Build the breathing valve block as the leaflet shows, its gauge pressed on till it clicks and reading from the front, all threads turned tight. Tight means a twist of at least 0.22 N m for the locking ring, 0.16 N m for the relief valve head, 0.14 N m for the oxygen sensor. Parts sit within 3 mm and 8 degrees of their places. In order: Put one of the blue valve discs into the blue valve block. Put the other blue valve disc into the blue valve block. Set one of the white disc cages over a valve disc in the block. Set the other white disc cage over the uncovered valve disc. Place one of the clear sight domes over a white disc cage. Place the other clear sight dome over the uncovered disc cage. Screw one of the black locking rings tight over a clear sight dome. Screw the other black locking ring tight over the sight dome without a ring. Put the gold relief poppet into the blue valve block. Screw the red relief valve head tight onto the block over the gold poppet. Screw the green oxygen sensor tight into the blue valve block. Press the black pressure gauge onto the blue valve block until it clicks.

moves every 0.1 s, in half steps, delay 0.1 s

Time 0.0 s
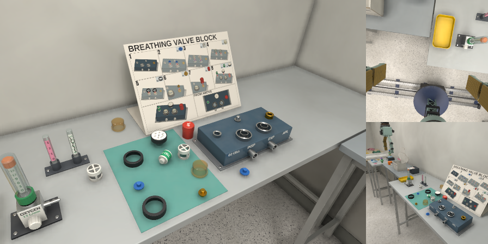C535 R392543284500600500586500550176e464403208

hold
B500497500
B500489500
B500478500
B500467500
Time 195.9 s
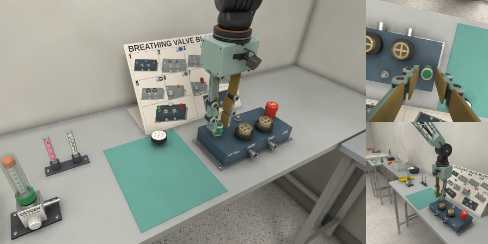C535 R531599398500600500416500445040e550438310

R438468506500496500500
R411498511500494500500
R397520511500492500500
R399526511500490500500
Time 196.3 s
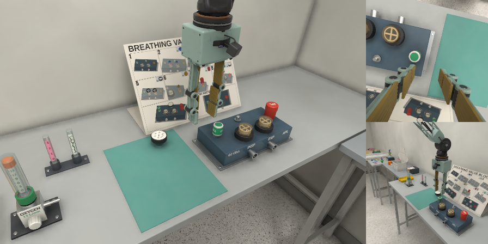C535 R514596400501600500419500442073e541440309

R399530513500490502500
R401534510500490502500
R412534509502492502500
R426536508
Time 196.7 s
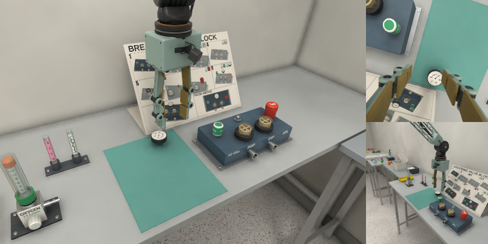C535 R493602402501600499423501436074e528449313

R454536505502498504500
R480528502
R496514502
R500504500500500502500
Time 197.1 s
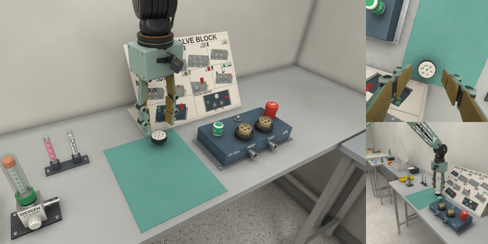C535 R487608403501600500424501436074e524454315

hold
hold
R502502500500496502500
R500502502500490500500
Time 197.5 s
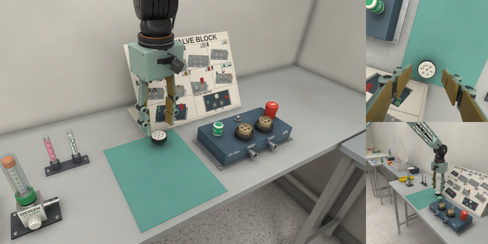C535 R487608403500600500424500435074e524454315

R500500502500484500500
R498500500500478500500
R502498500500482500500
R500500502500488500500
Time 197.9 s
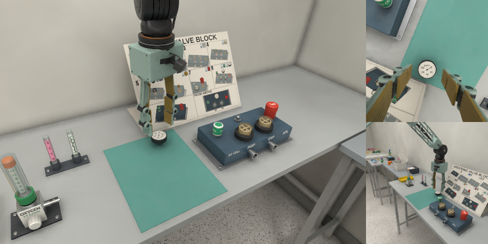C535 R487608403500600500434500425074e524454315

R500500502500494500500
hold
hold
R500510498
R500522498
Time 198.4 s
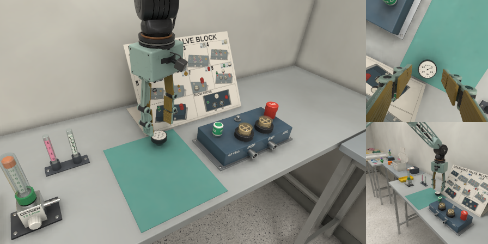C535 R487608403500600500436500423074e524454316

R500536498
R500542500
R500536500
R500522500
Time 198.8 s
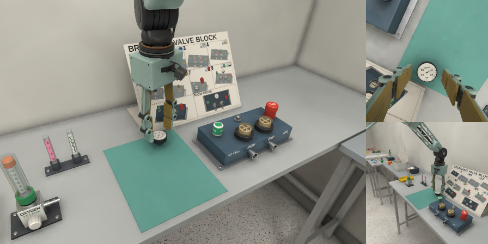C535 R487616403500600500436500423074e523458318

hold
R500502500
hold
R500500500500500500468
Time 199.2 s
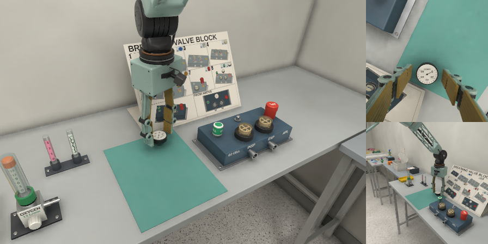C535 R487618403500600500436500423074e523459319

hold
hold
hold
hold
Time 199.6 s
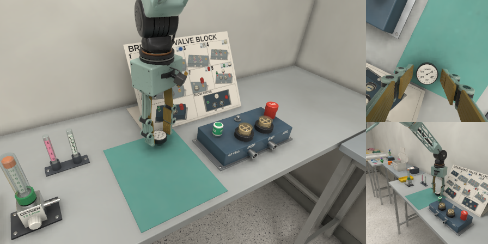C535 R487618403500600500436500423054e523459319

hold
hold
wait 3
R500488500
R500474500
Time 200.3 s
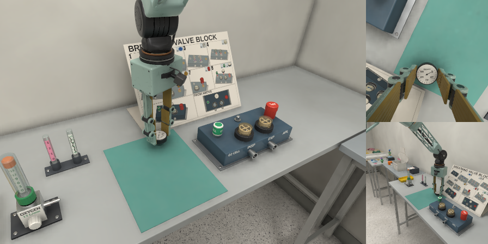C535 R487617403500600500436500423050e523458318

R506448501
R519430504
R543424510498506500500
R568436519498514500500
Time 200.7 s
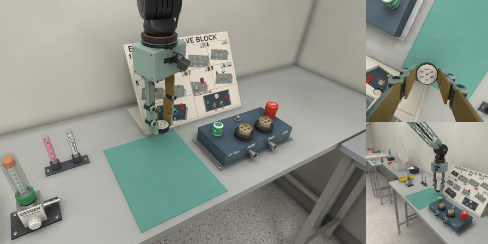C535 R492603404500600501434501424050e528451314

R587456525498520500500
R597474526500522500500
R601486526500522498500
R601490526500524498500
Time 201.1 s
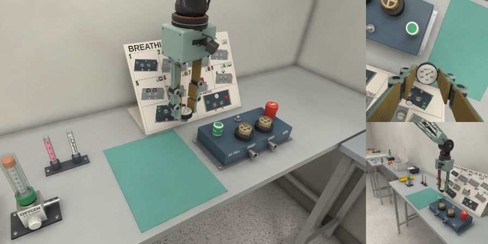C535 R512597409499600500423499436050e540446315

R599490526500524498500
R601490526500524498500
R601490526500524498500
R599492526500522496500
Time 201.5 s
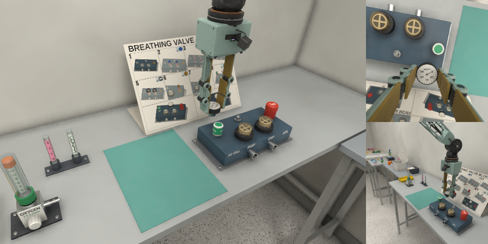C535 R534594415499600500413499451050e553446318

R591496525502518496500
R579502522502514498500
R552510515502508498500
R525516507
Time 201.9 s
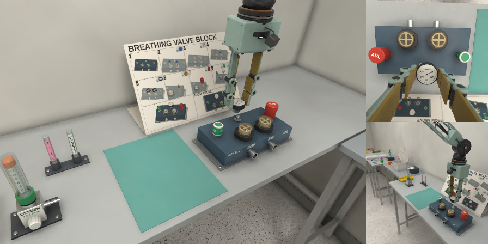C535 R551595419499600500408498461050e562447320

R506512501
hold
hold
hold
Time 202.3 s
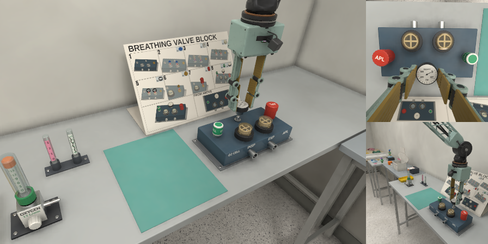C535 R552596419500600500408500461050e562448320

R498508502
R498518502
R500524500
R500524500
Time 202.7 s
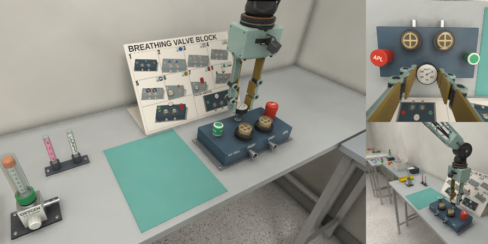C535 R552600420500600500408500461050e562450322

R500520500
R500516500
R500508500
hold
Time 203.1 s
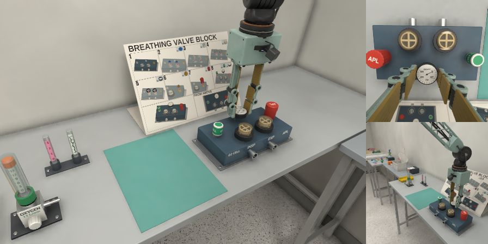C535 R552603420500600500408500461050e562451323

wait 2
R500504500
R500508500
R500512500
R500516500
R500522500
R500524500
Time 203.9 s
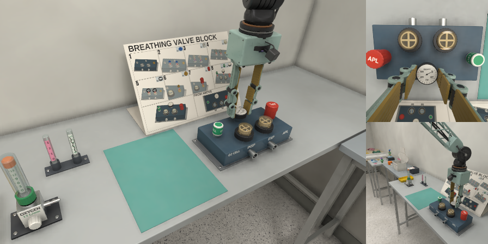C535 R552603420500600500408500461050e562451323

R500526500
hold
hold
R500516500
R500508500
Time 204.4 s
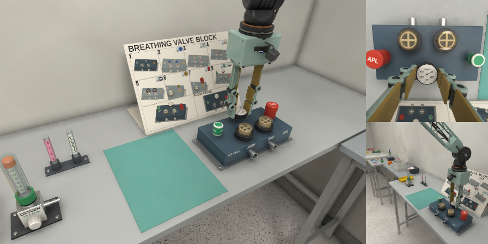C535 R552603420500600500408500461050e562451323

R500500500
R500494500
R500492500
hold
hold
R500498500
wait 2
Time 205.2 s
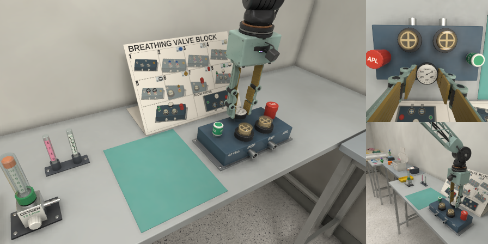C535 R552603420500600500408500461050e562451323

hold
R500500500
hold
hold
hold
R500500500500500500513
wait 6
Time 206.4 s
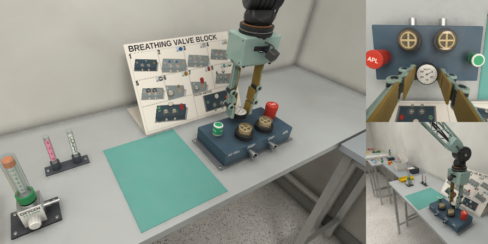C535 R552603420500600500408500461063e562451323

hold
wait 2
R500486500
R500470500500500500537
R500452500
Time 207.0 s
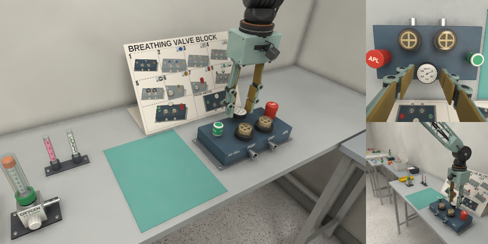C535 R552600420500600500408500461063e562450322

R500440500
R500422500
R500410498
R500418500
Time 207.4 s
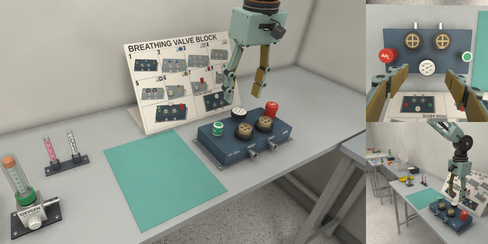C535 R552584420500600501408500461100e563442316

R500432500
R500454502
R500472500
R500490500
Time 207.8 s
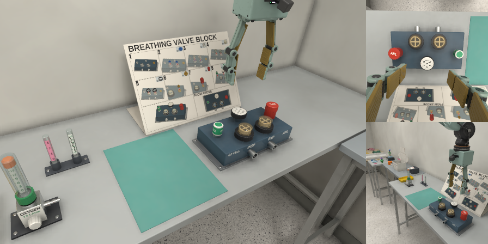C535 R552572420500600501408500461100e563439312

hold
hold
hold
hold
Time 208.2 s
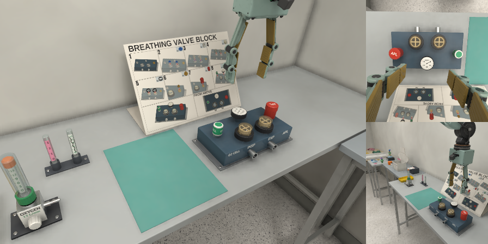C535 R552572420500600500408500461100e563439312

hold
hold
hold
hold
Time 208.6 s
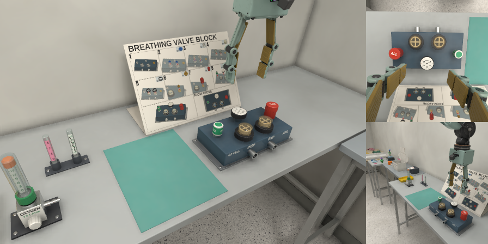C535 R552572420500600500408500461100e563439313

done
